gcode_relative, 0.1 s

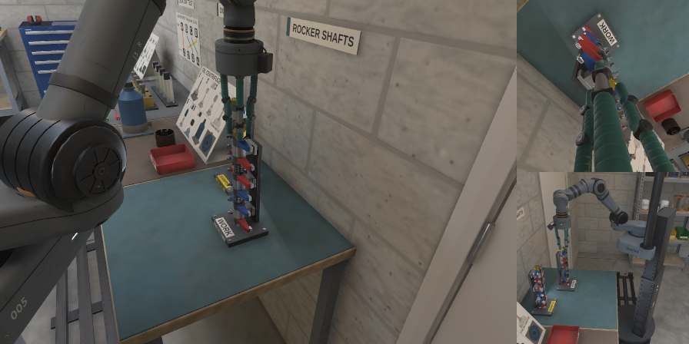R 371 454 301, 0 1 -100, -81 -59 0, 37. Base. Camera 428 -250 608, -1 86 -51, 100 3 3

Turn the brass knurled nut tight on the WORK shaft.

G91 G1 X0.0 Y0.1 Z0.6 A0.0 B0.0 C12.6 S37.4
